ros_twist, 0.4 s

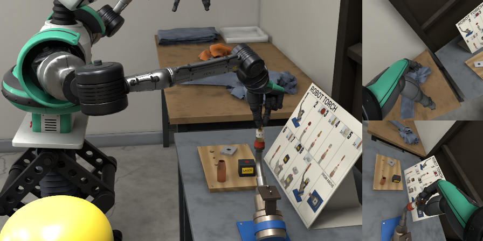R 536 -275 290, 6 4 -100, 58 81 7, 0, tips 15 39 124, 24 54 126, 6 53 125, -10 42 58, -22 41 52. L 433 401 463, 0 0 -100, -100 0 0, 96, tips 15 12 123, 21 -106 124, 4 -106 125, -13 -107 122, -28 -104 102. Base. Camera 243 -1446 777, 7 92 -38, 100 -9 -2

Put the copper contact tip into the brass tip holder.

right_twist: {linear: {x: 0.001, y: 0.000, z: -0.009}, angular: {x: 0.00, y: 0.00, z: 0.00}}
right_gripper: {position: 0.000}
right_thumb: {thumb_x: 0.000, thumb_y: 0.000, thumb_z: 0.000}
right_index: {index_x: 0.000, index_y: 0.000, index_z: 0.000}
right_middle: {middle_x: 0.000, middle_y: 0.000, middle_z: 0.000}
right_ring: {ring_x: 0.000, ring_y: 0.000, ring_z: 0.000}
right_little: {little_x: 0.000, little_y: 0.000, little_z: 0.000}
left_twist: {linear: {x: 0.000, y: 0.000, z: 0.000}, angular: {x: 0.00, y: 0.00, z: 0.00}}
left_gripper: {position: 0.096}
left_thumb: {thumb_x: 0.000, thumb_y: 0.000, thumb_z: 0.000}
left_index: {index_x: 0.000, index_y: 0.000, index_z: 0.000}
left_middle: {middle_x: 0.000, middle_y: 0.000, middle_z: 0.000}
left_ring: {ring_x: 0.000, ring_y: 0.000, ring_z: 0.000}
left_little: {little_x: 0.000, little_y: 0.000, little_z: 0.000}
cmd_vel: {linear: {x: 0.000, y: 0.000}, angular: {z: 0.000}}
